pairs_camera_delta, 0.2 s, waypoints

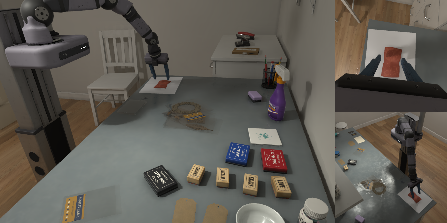R -39 -214 1462, 18 64 75, 95 8 -29, 75. Camera 530, -6 -89 -46

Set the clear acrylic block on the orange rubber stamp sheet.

position x=-8 y=-15 z=-39 rotation rx=-0.3 ry=-0.1 rz=+0.1
